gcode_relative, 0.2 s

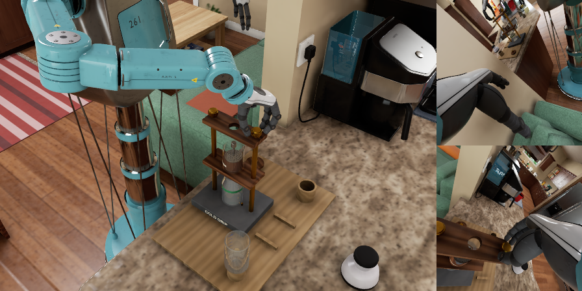R 532 -199 333, -1 0 -100, 61 79 -1, 29, tips 15 25 124, 21 69 125, 4 69 126. L 200 510 244, 0 0 -100, -64 77 0, 96, tips 15 12 123, 21 -106 124, 4 -106 125. Base. Camera 772 -912 938, -32 68 -66, 91 42 -1

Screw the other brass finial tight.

T1 G91 G1 X-0.3 Y-1.2 Z-0.2 A0.0 B0.0 C19.0 S29.1
